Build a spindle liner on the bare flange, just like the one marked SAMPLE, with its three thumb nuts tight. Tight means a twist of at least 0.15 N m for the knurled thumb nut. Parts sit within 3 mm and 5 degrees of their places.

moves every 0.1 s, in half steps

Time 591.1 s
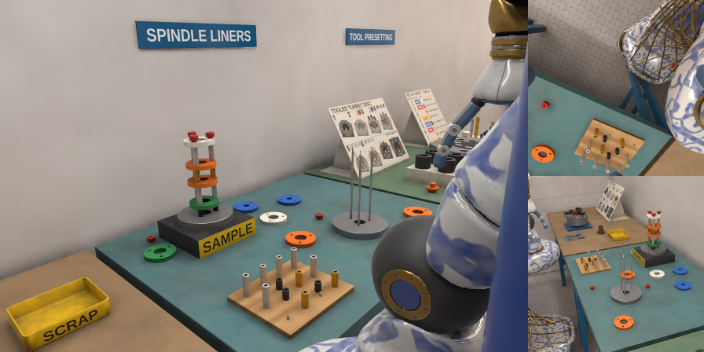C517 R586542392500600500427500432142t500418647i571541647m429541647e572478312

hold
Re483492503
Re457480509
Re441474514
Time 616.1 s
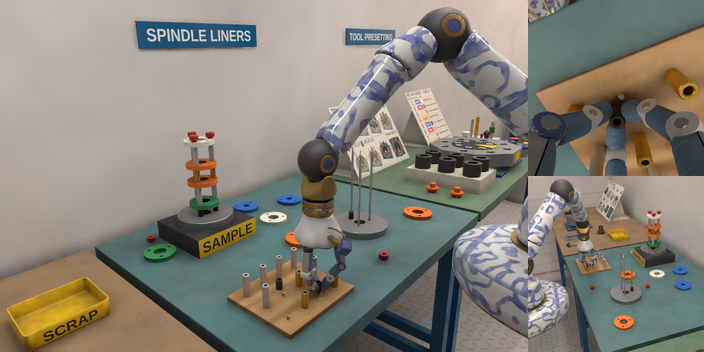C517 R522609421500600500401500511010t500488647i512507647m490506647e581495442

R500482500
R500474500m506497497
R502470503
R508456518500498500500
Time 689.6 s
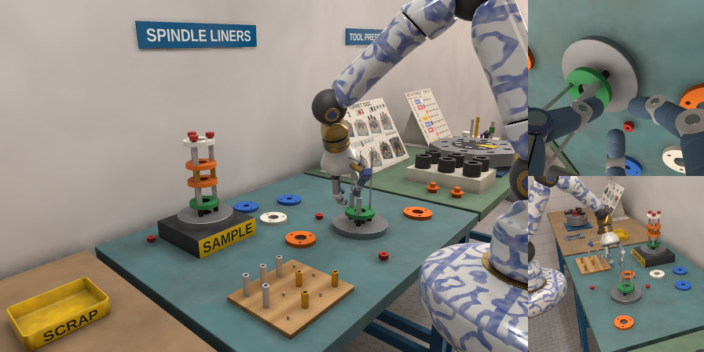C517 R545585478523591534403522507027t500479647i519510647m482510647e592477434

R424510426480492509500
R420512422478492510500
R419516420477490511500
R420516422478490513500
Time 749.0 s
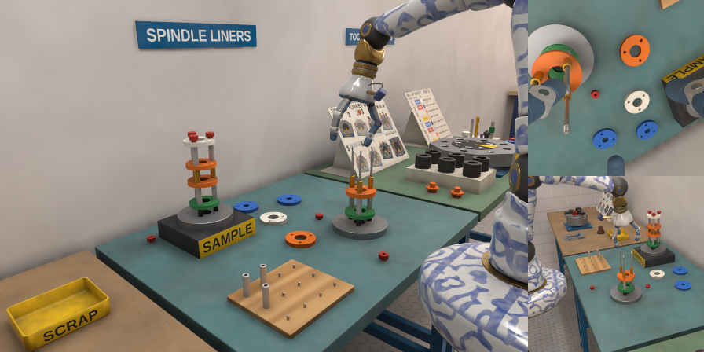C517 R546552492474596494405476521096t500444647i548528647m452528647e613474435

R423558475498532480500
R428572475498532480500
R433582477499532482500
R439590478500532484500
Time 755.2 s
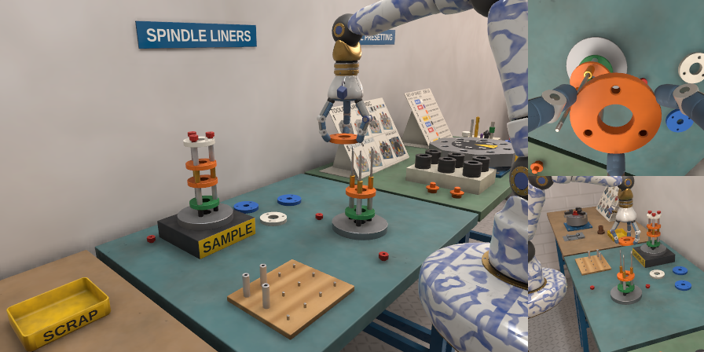C517 R550549497499600500431499572075t500455647i539523647m460523646e604476438

R568456532499506498500
R556474528499504498500
R543492521
R526508513500502500500
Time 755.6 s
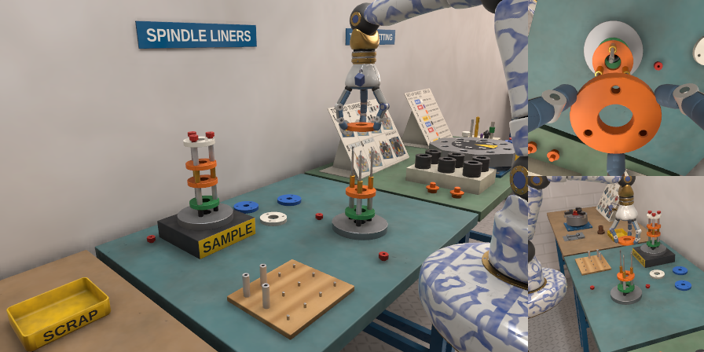C517 R560545503499600500433500574075t500455647i539523647m460523646e607475437

R510518506
R503516501
R500510500
hold
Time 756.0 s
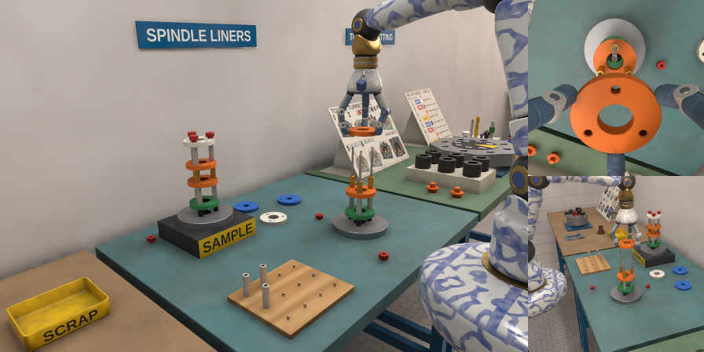C517 R561548503499600500433500575075t500455647i539523647m460523646e608475437

hold
hold
R499510494
R496520486
R495526484
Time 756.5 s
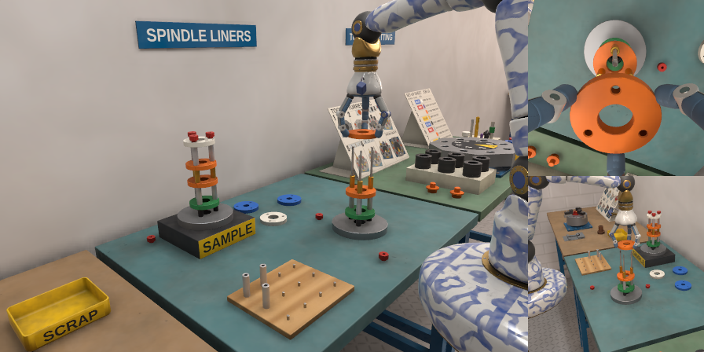C517 R561550502499600500433500575075t500455647i539523647m460523646e608475436

R496526486
R499526491
R501524497
R500520500
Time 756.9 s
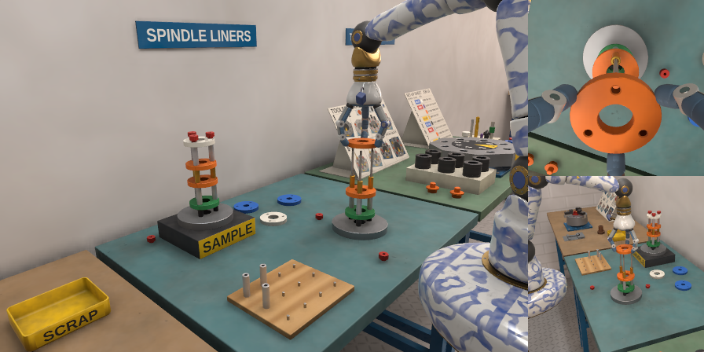C517 R560555500499600500433499575075t500455647i539523647m460523646e608475436

R500516500
R500512500
R500514500
R500530500
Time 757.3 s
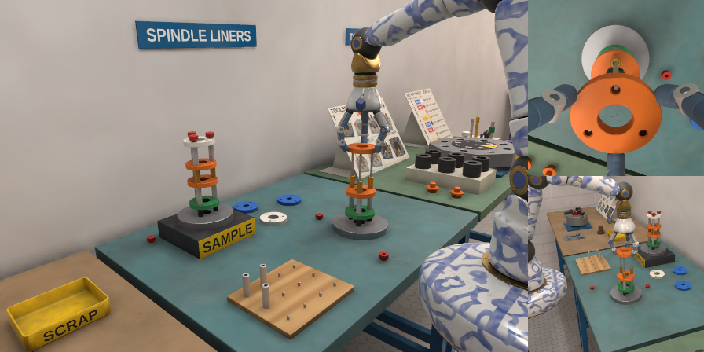C517 R560559500499600500433500575075t500455647i539523647m460523646e607475437

R500544500e503508517
R500552500e503510521
R500554500
R499550498
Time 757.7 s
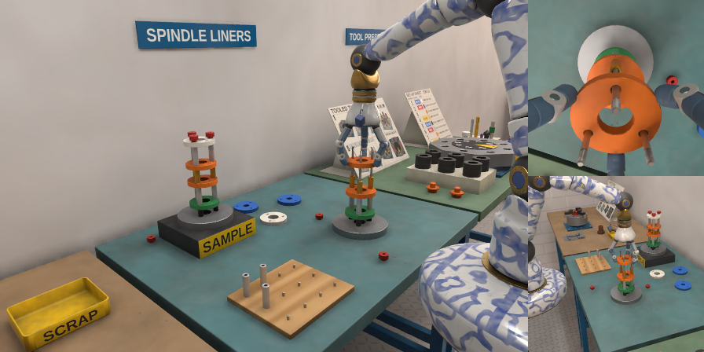C517 R560569500499600500433500575075t500455647i539523647m460523646e608477440

R500544500
R500532500
R500520500
R502508499
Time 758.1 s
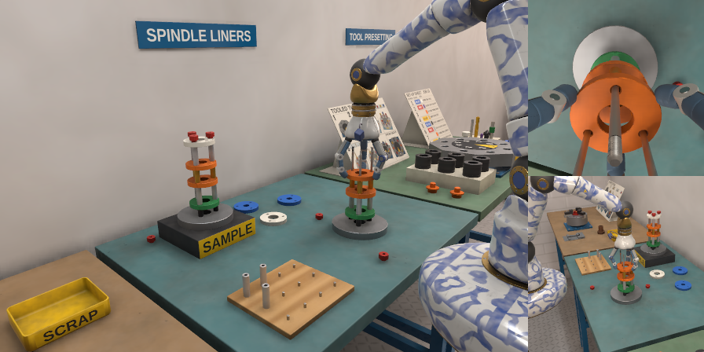C517 R560577500499600500433500575075t500455647i539523647m460523646e607479443

hold
R500500500
hold
Rt500507499i492494499m509495499
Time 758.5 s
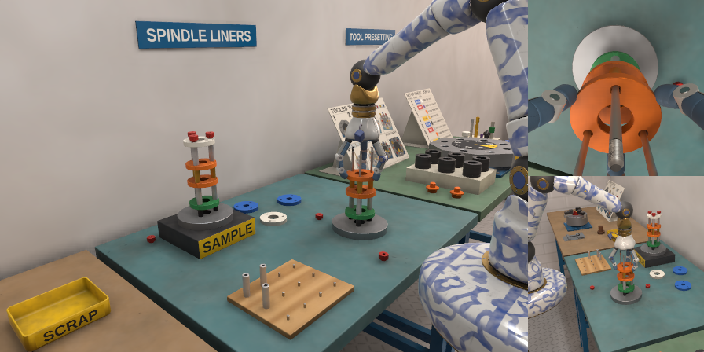C517 R560577500499600500433500575076t500454647i539523647m460523646e607479443

Rt500502500i497498500m503498500
Rt500499500i501500500m499500500
Rt500499500i501501500m499501500
Rt500498500i502501500m498501500
Rt500498500i502501500m498501500
Rt500494500i505503500m495503500
Rt500492500i507504500m493504500
hold
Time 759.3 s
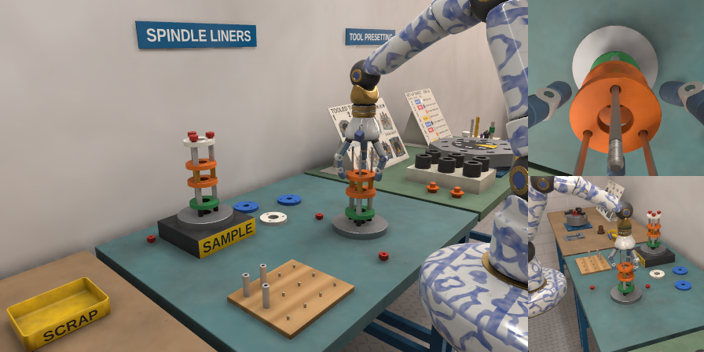C517 R560577500499600500433499575088t500447647i545526647m455526647e607479443

hold
hold
hold
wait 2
R500488500t500506500i496498500m505497500
